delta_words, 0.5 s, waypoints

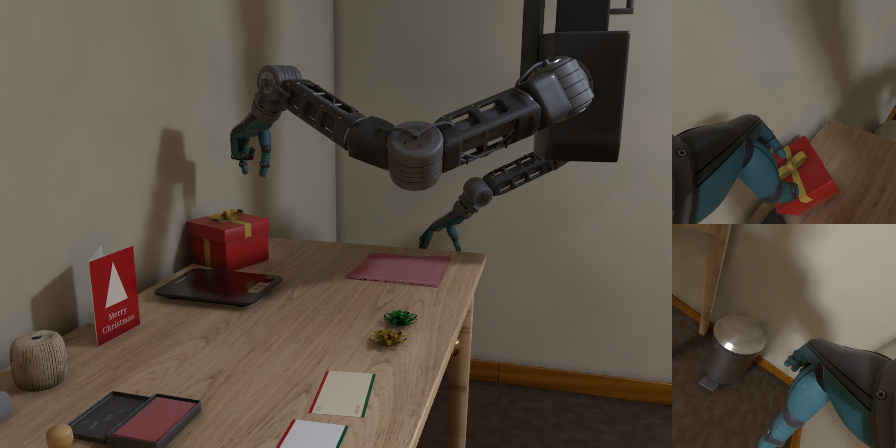R 324 598 2023, 0 100 0, -95 0 30, 96, tips 15 -12 123, 21 106 124, 4 106 125, -13 107 122. L -189 241 1491, -1 100 1, 77 1 -63, 24, tips 15 -19 124, 15 -75 126, 6 -43 74, -10 -40 66. Base. Camera 1222, 0 24 97, 100 1 0

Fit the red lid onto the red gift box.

done
